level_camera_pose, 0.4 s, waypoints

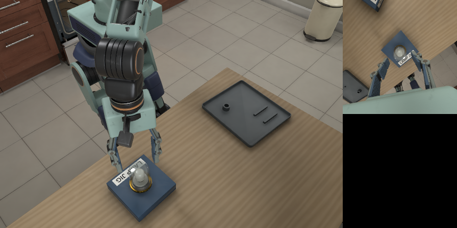R -84 587 376, 1 100 -7, -95 -1 -30, 75. Base. Camera 729, 0 75 66, 100 1 0
R479647344501600493405499470075 B500500500

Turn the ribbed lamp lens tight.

R478637349506595470420487442075
